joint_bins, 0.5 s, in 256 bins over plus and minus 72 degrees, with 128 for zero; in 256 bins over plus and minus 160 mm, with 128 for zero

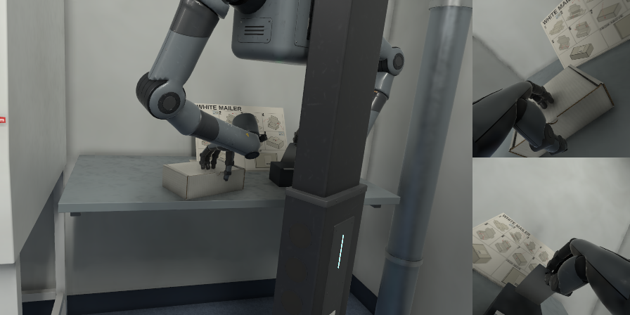R joints -26 65 -67 99 -77 -99 152, 224 -380 969, 66 -41 -62, 52 -34 78, 0, tips 17 43 121, 24 55 123, 6 57 123, -13 53 120. L joints 21 21 -96 93 -31 -74 103, 331 -74 886, 18 -3 -98, -97 14 -18, 71, tips 17 -3 124, 28 -90 125, 6 -90 124, -16 -90 121. Torso joints 873. Base. Camera -540 841 1224, 64 -74 -22, -74 -67 8

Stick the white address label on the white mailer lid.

143 125 120 139 116 144 110 0 128 128 128 128 128 128 128 128 128 128 128 128 129 139 130 151 130 119 121 187 128 128 128 128 128 128 128 126 127 128 128 128 127 128 128 128
